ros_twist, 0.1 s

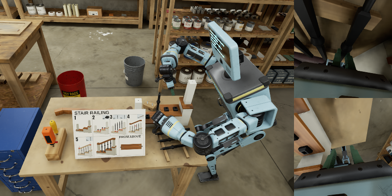R 436 -157 169, -37 0 -93, -1 -100 0, 44. L 466 101 22, -58 -8 -81, 14 -99 -1, 12. Base. Camera 800 910 1058, -12 -74 -66, -99 11 7

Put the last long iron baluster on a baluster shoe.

right_twist: {linear: {x: 0.000, y: 0.000, z: 0.000}, angular: {x: 0.00, y: 0.00, z: 0.00}}
right_gripper: {position: 0.044}
left_twist: {linear: {x: 0.000, y: 0.002, z: 0.022}, angular: {x: 0.00, y: 0.00, z: 0.00}}
left_gripper: {position: 0.000}
cmd_vel: {linear: {x: 0.000, y: 0.000}, angular: {z: 0.00}}
